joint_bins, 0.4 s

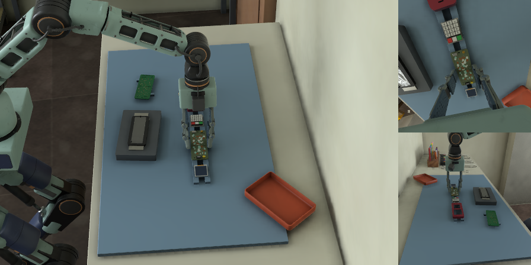R joints 15 39 15 78 -20 65 -87, 607 -89 46, 0 -14 -99, 100 4 -1, 44. Torso joints 258. Camera 611 -1369 1319, 0 72 -70, 100 -2 -2

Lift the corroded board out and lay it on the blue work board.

128 129 128 128 128 127 129 73 128
